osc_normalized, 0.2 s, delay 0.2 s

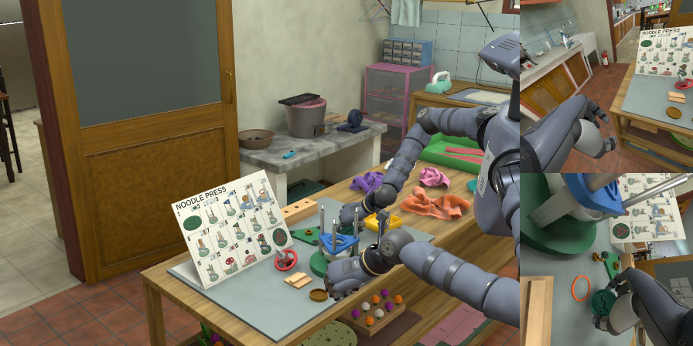R 494 -353 44, 12 -49 -86, 97 23 0, 32, tips 16 16 124, 15 79 125, 6 45 63, -10 43 56, -22 41 51. L 441 301 235, 7 -42 -91, -99 -17 0, 15, tips 15 -26 124, 15 -68 125, 7 -43 74, -10 -40 66, -22 -39 59. Base. Camera 317 1412 978, 25 -89 -37, -97 -26 -3

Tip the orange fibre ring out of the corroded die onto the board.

[0.004, -0.054, -0.030, 0.377, 0.094, 0.001, 0.66, 0.000, 0.000, 0.000, 0.000, 0.000, 0.000, 0.000, 0.000, 0.000, 0.000, 0.000, 0.000, 0.000, 0.000, 0.000, 0.000, 0.000, 0.000, 0.000, 0.000, 0.000, 0.68, 0.000, 0.000, 0.000, 0.000, 0.000, 0.000, 0.000, 0.000, 0.000, 0.000, 0.000, 0.000, 0.000, 0.000, 0.000, 0.000, 0.000, 0.000]
